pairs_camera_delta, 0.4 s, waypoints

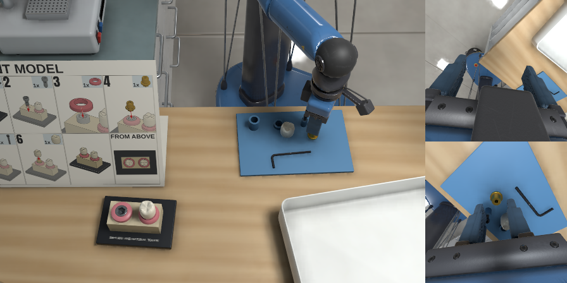R 235 -44 1143, 1 51 86, -43 78 -45, 36. L 608 -89 940, 1 50 86, -83 49 -28, 94. Base. Camera 1039, -1 -51 -86

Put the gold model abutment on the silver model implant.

R: position x=+1 y=+20 z=+33 | L: position x=+0 y=+0 z=+0
